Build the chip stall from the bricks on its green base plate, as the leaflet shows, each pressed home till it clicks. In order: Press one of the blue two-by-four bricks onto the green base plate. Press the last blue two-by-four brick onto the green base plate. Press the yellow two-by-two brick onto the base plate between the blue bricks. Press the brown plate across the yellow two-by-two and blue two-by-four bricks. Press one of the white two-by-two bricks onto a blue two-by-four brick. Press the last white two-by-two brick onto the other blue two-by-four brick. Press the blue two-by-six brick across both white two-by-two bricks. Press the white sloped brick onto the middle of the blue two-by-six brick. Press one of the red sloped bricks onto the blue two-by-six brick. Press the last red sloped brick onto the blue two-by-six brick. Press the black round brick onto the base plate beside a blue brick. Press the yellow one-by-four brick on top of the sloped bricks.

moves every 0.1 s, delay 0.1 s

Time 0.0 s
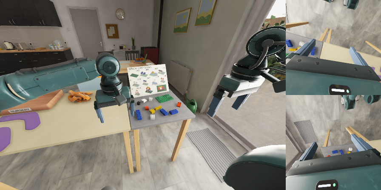C532 R572558315500600499404500470110e623516263 L474573322500600501404500471110e408529286

hold
B500499500
B502497499
B503494499
B505491498
B506488497
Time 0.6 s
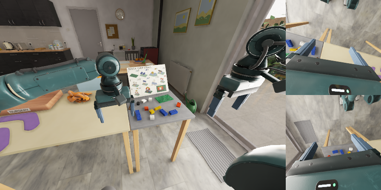C532 R572558315500600499405500470110e623516263 L474573322500600501404500471110e408529286

B508485496
B509482496
B511479496
B512477495
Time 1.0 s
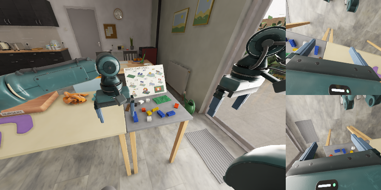C532 R572558315500600499405500470110e623516263 L474573322500600501404500471110e408529286

B514474494
B515472494
B516470494
B516468493
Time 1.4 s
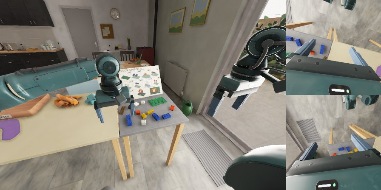C532 R572558315500600499405500470110e623516263 L474573322500600501404500471110e408529286

B517466492
B518464492
B519463492
B520462492
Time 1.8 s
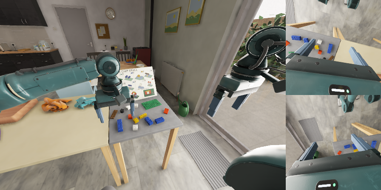C532 R572558315500600499405500470110e625516264 L474573322500600501404500471110e410529288

B521461491
B521460491
B521460491
B521459491
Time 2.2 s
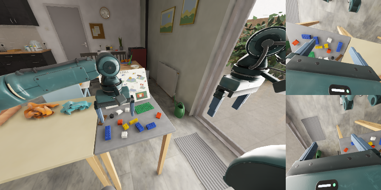C532 R572558315500600499405500470110e625516264 L474573322500600501404500471110e410529288

B521459491
B521459491
B521460491
B520461491
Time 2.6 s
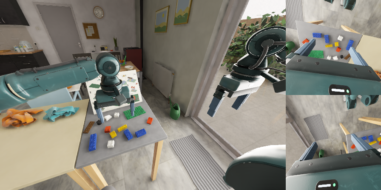C532 R571558315500600499405500470110e625516264 L474573322500600501404500471110e410529288

B520461491
B520462492
B519463492
B518465492
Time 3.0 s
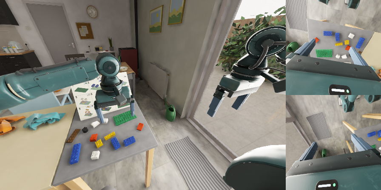C532 R571558315500600499405500470110e625516264 L474573322500600501404500471110e410529287

B517467492
B516469493
B515471494
B514473494
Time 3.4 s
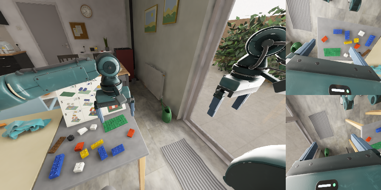C532 R572558315500600499405500470110e623516263 L474573322500600501404500471110e408529286

B513476495
B512478495
B510481496
B508483496
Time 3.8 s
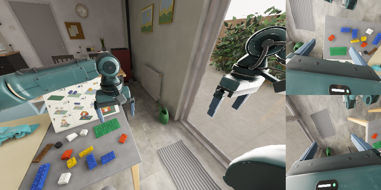C532 R572558315500600499405500470110e623516263 L474573322500600501404500471110e408529286

B507486497
B506489497
B504493498
B502496499
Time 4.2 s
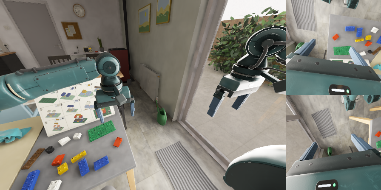C532 R571558315500600499405500470110e623516263 L474573322500600501404500471110e408529286

hold
hold
L498499501501500500500
L490494502504500501500
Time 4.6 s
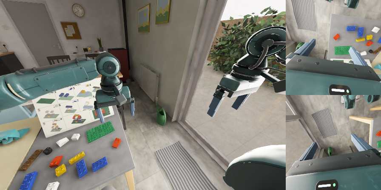C532 R572558315500600499405500470110e623516263 L474573322500600501404500471110e408529286

L480487505509500503500
L468479508514500505500
L460473511518500506500
L456470512520500506500
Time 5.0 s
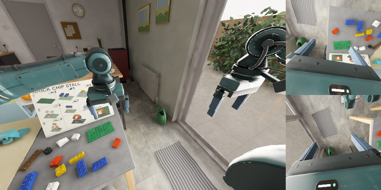C532 R572558315500600499405500470110e623516263 L466568324496599513404500471110e402526282

L454470512521500507500
L451477512522500507500
L449485513523499508500e466500465
L451494512522499507500
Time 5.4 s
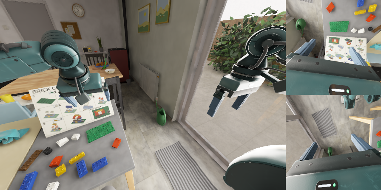C532 R572558315500600499405500470110e623516263 L444555330486587546404500471110e385522266

L456500511520500507500
L468505508515500505500
L480506505510500503500
L491503502505500502500
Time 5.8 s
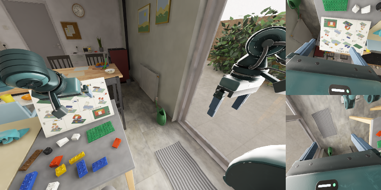C532 R572558315500600499405500470110e623516263 L429555334480572566404500470110e377527257

hold
hold
L504511496496505499460
L509523491492512498460
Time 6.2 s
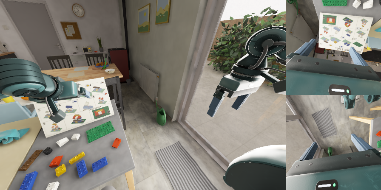C532 R572558315500600499405500470110e623516263 L426556335479569569404500471109e375529254

L513536485488519497460
L517544481486524498460e491514487
L519549479484527499460
L519549478483528500460
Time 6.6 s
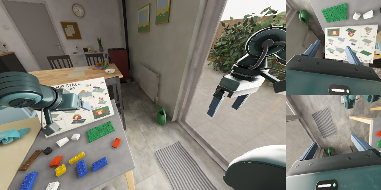C532 R572558315500600499404500470110e623516263 L432572328500581559400499500073e372535250

L517549477483527502461
L516549477484527504500
L515549477485528506500e507512513
L514549477485528507500e509510518
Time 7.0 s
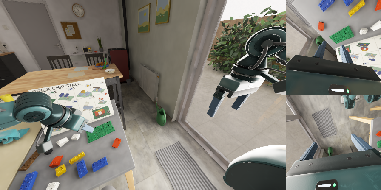C532 R572558315500600499405500470110e623516263 L439590320514592537406500535041e372540251

L513548477486528509500
L512547477487527510500
L511543479489525511500
L509538482491522510500
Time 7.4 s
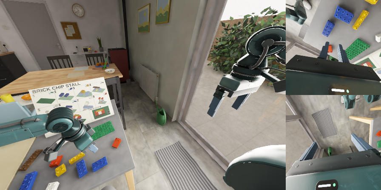C532 R572558315500600499405500470110e623516263 L445613309510599509431500572029e379547262

L506529487493517508500
L504519492496511506500
L502509496498506503500
hold
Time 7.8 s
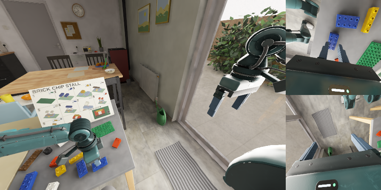C532 R572558315500600499405500470110e623516263 L447624304501600500448500585029e383550267

hold
hold
L501506500501499500500
L502511501501498500500
L501511501
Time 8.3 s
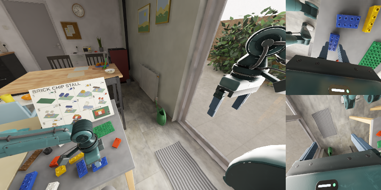C532 R572558315500600499405500470110e623516263 L448625304500600500449500586029e384551268

L500506500
L500503500e501499501
L500503500500500500485e500497501
hold
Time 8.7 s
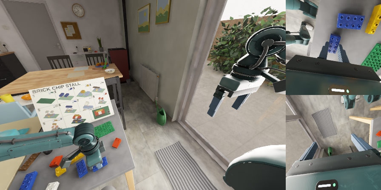C532 R572558315500600499405500470110e623516263 L448629304500600500448500585029e384552268

L500502500
hold
hold
hold
L500490500
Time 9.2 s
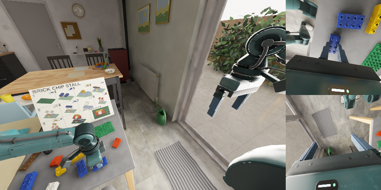C532 R572558315500600499405500470110e623516263 L448628304500600500448500585025e384552269

L500479502500502500500
L496475514500512500500
L492478527500523500500
L490486536500531500500
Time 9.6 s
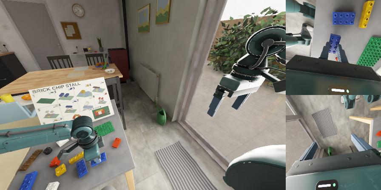C532 R572558315500600499405500470110e623516263 L446620310500600500463500593025e385547269

L489494539500534500500
L488498540500535500500
L488499540501535499500e513496513
L489500540501535500500
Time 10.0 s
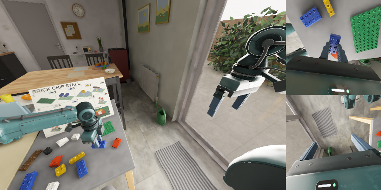C532 R572558315500600499405500470110e623516263 L442618326500600499512501599025e389546274

L488499541501536500500
L488500540500536500500
L488500540501535500500
L489502538501533500500
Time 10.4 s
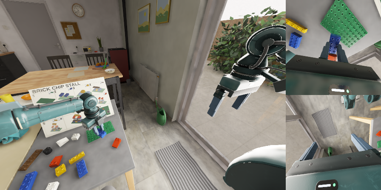C532 R572558315500600499405500470110e623516263 L437618343500600499559500580025e398547281

L490506534501530501500
L493510525501522501500
L495512516501514501500
L497509507501507500500
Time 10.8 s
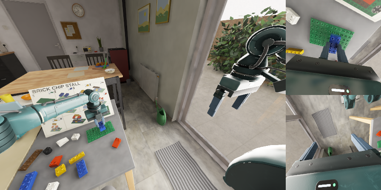C532 R572558315500600499405500470110e623516263 L434621353499600500581501558025e405550285

L499505502
hold
hold
hold
L502505499
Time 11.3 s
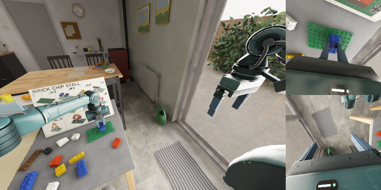C532 R572558315500600499405500470110e623516263 L434623355500600501583500555025e407552286

L503510498e502501501
L502509498500501500500
L500504500
L500503500500500500500
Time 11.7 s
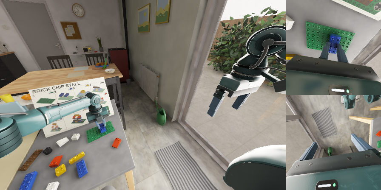C532 R572558315500600499405500470110e623516263 L434626354500600501584500555025e407552286

L500504500
L500509500
L500514500
L500519500
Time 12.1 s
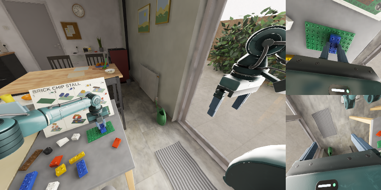C532 R571558315500600499405500470110e623516264 L434628355499600501584500555025e408554286

L500521500
L500522500
hold
hold
L500512500
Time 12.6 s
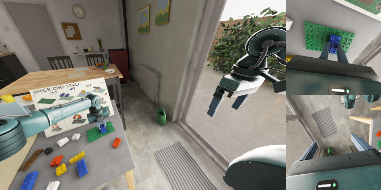C532 R571558315500600500405500470110e623516264 L434628355499600501584500555025e408554287

L500503500
L500501500
L500500500500500500510
L500500500500500500507
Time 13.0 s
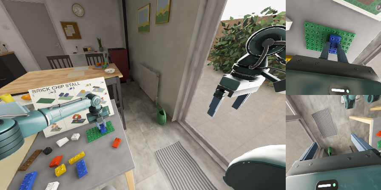C532 R572558315500600499405500470110e623516263 L434627354499600501584500555025e407553286

hold
hold
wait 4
L500491492
L499484481500499500500
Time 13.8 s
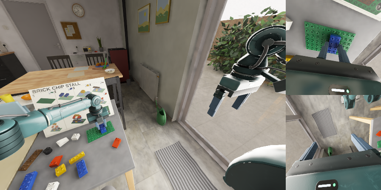C532 R572558315500600499405500470110e623516263 L435627354499600501584500555032e406553285

L496486465500497500500e465485480
L495493450499497500497e459487472
L495498443499497499500e460490469
L495499442499496499500
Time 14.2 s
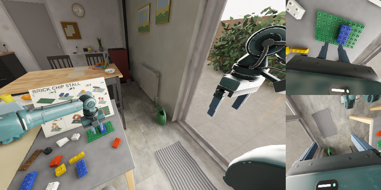C532 R572558315500600499405500470110e623516263 L433622341499600501582500557029e394548278

L494500441498496499500
L494500442499496500500
L495503445499496500500
L496505451499497500500
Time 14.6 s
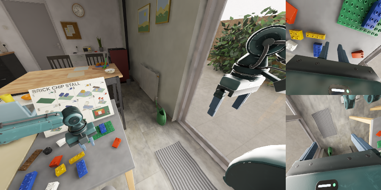C532 R572558315500600499405500470110e623516263 L430621317500600501579500561029e380546263

L497507463499498500500
L498507476
L499505489
L499502496
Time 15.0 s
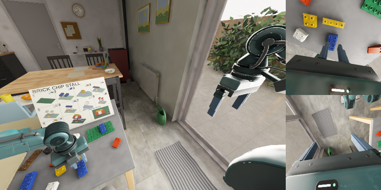C532 R572558315500600499405500470110e623516263 L429624301500600501577500564029e373547253

hold
hold
L500506501
L499511502
